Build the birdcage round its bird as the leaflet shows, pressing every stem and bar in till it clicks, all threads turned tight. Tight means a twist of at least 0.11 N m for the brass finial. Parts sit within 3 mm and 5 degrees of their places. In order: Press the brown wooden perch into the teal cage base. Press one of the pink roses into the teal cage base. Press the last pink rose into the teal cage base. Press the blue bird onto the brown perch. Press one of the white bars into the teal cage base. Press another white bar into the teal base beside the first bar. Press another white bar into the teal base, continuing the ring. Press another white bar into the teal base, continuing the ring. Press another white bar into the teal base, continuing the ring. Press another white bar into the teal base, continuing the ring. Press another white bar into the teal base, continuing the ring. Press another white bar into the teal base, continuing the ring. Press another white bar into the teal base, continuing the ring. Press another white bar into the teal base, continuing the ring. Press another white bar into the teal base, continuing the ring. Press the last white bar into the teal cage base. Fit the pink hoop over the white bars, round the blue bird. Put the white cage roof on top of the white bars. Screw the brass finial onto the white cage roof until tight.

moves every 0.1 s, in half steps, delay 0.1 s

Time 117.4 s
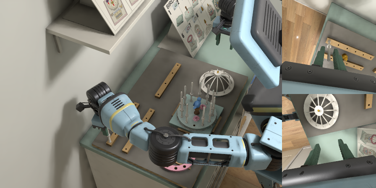C550 R569804571500600500413500549051e634759611 L445817474500600500533500594024e500763420

hold
hold
hold
L500498500
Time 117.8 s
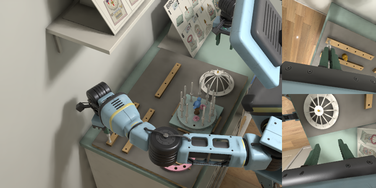C550 R569804571500600500413500549051e634759611 L445817474500600500533500594006e500763420

L500480500
L503460501e503476501
Re499494498 L524450503e500468481
L552456506e505470465
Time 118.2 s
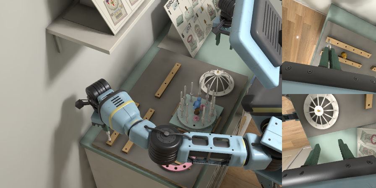C550 R569804571500600500413500549051e634760611 L446812474500600500533500594006e500761420

L580468508
L601482507
L612490508
L614492507
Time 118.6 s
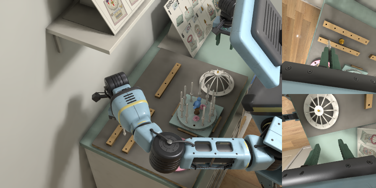C550 R569804571500600500413500549051e634759611 L464806476499600500533500594006e501756410

L614496507e508488466
L614498507e507486477
L614498509e506486485
L615500511
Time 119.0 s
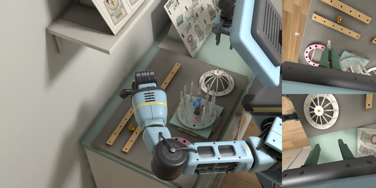C550 R569804571500600500413500549051e634759611 L488805478499600500533501594006e503754403

L614500513
L612502516501500497500
L611502523
L605504531e498478547
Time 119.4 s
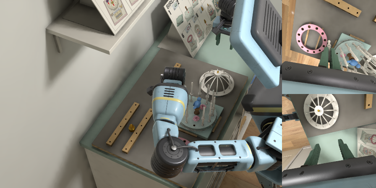C550 R569804571500600500413500549051e634759611 L512805481500600500533500594006e503752404

L587504535e500480557
L564508536e498490553
L538514526
L514520512
